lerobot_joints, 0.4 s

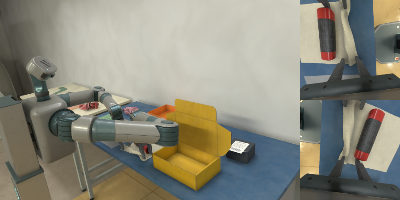R joints 81 53 -94 131 -109 84 -11, 480 -238 18, 12 0 -99, 99 1 12, 44. L joints 85 11 -98 117 74 -86 18, 462 -42 17, 12 0 -99, -99 -1 -12, 43. Torso joints 622. Base. Camera -249 -1208 751, 61 73 -31, 74 -66 -11
{"right_j1.pos": 80.9, "right_j2.pos": 52.8, "right_j3.pos": -93.8, "right_j4.pos": 131.4, "right_j5.pos": -108.5, "right_j6.pos": 84.0, "right_j7.pos": -10.5, "right_grip.pos": 34, "left_j1.pos": 85.0, "left_j2.pos": 10.8, "left_j3.pos": -98.4, "left_j4.pos": 117.3, "left_j5.pos": 74.3, "left_j6.pos": -86.0, "left_j7.pos": 18.5, "left_grip.pos": 34, "t1.pos": 621.9, "forward.pos": 0.0, "left.pos": 0.0, "turn_left.pos": 0.0}

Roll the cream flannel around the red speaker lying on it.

{"right_j1.pos": 80.9, "right_j2.pos": 52.3, "right_j3.pos": -93.7, "right_j4.pos": 129.4, "right_j5.pos": -105.5, "right_j6.pos": 84.2, "right_j7.pos": -12.2, "right_grip.pos": 31, "left_j1.pos": 84.6, "left_j2.pos": 10.4, "left_j3.pos": -98.4, "left_j4.pos": 119.1, "left_j5.pos": 74.3, "left_j6.pos": -86.5, "left_j7.pos": 20.6, "left_grip.pos": 34, "t1.pos": 621.5, "forward.pos": -0.1, "left.pos": 0.0, "turn_left.pos": 0.0}
